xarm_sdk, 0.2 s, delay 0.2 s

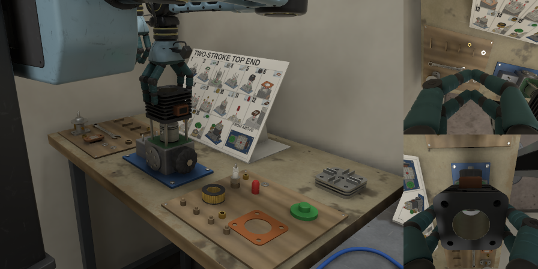R 371 46 196, 0 0 -100, -98 21 0, 85, tips 19 -50 131, 19 51 131, -19 52 131, -19 -50 131. L 497 293 244, 0 0 -100, 0 -100 0, 0, tips 18 7 128, 19 -4 127, -19 -5 128, -19 6 128. Base. Camera -278 -561 412, 74 57 -34, 61 -79 0
right.set_servo_cartesian([371.0, 45.8, 196.0, -179.9, -0.2, -102.4])
right.set_gripper_position(650)
right.move_thumb(18.8, -50.3, 130.6)
right.move_index(18.6, 51.4, 131.1)
right.move_middle(-18.6, 51.6, 131.1)
right.move_ring(-18.6, -50.3, 131.1)
left.set_servo_cartesian([497.4, 293.5, 243.8, -180.0, 0.1, 0.1])
left.set_gripper_position(0)
left.move_thumb(18.4, 6.8, 128.5)
left.move_index(18.6, -4.0, 127.4)
left.move_middle(-18.6, -4.9, 127.8)
left.move_ring(-18.6, 5.8, 127.8)
base.move(0.0, 0.0, 0.0)

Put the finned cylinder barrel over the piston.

right.set_servo_cartesian([370.7, 45.7, 187.5, -179.9, -0.2, -102.4])
right.set_gripper_position(540)
right.move_thumb(18.7, -20.4, 128.7)
right.move_index(17.6, 7.4, 125.1)
right.move_middle(-19.6, 7.6, 125.1)
right.move_ring(-19.6, -7.3, 125.0)
left.set_servo_cartesian([496.7, 293.6, 244.1, -179.9, -0.1, 0.1])
left.move_thumb(18.4, 7.8, 129.3)
left.move_index(18.6, -5.0, 128.3)
left.move_middle(-18.6, -5.7, 127.9)
left.move_ring(-18.6, 5.6, 127.8)
